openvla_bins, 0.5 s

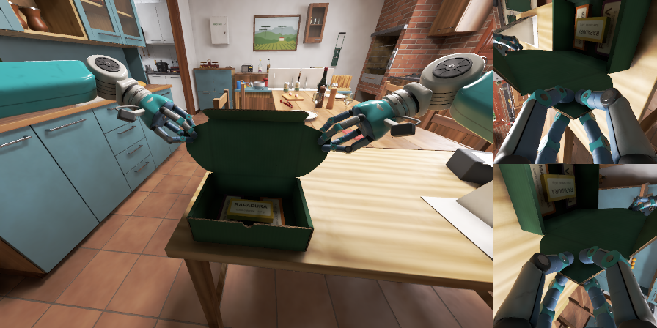R 181 -50 379, -80 43 42, -27 -88 39, 12, tips 0 -12 124, 16 0 123, 0 14 124, -16 0 124. L -136 -70 411, 80 56 21, -48 81 -35, 2, tips 0 10 121, 10 0 122, 0 -5 122, -6 0 123. Base. Head 5 32. Camera 1109, 0 -85 -53

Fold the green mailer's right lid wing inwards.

125 132 121 122 186 160 13 128 129 128 122 128 128 128 130 128 129 128 127 127 132 122 134 84 104 0 128 129 128 129 127 128 128 127 129 129 129 127 128 128 128 128 128
